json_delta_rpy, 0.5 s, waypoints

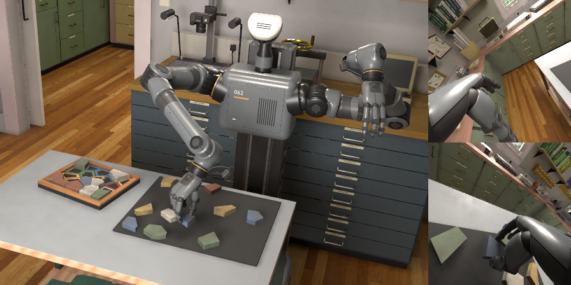R 623 -91 71, 2 -1 -100, 86 -50 2, 19, tips 16 21 124, 25 68 125, 6 44 65, -13 41 58. L 371 402 384, 0 0 -100, -96 -29 0, 96, tips 17 13 122, 29 -106 123, 6 -107 125, -18 -107 121. Base. Camera 1947 373 990, -87 -25 -42, -30 95 6

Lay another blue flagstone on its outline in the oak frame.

{"right": {"position": {"x": -43.7, "y": -85.7, "z": 2.1}, "rotation": {"roll": -0.5, "pitch": -1.1, "yaw": -28.8}, "grip": 0.04, "thumb": {"thumb_x": 1.5, "thumb_y": 8.3, "thumb_z": -1.1}, "index": {"index_x": -1.0, "index_y": -7.3, "index_z": -1.8}, "middle": {"middle_x": 0.0, "middle_y": 0.5, "middle_z": -1.1}, "ring": {"ring_x": 0.0, "ring_y": 0.8, "ring_z": -1.3}}, "left": {"position": {"x": -0.3, "y": -0.4, "z": 0.3}}}
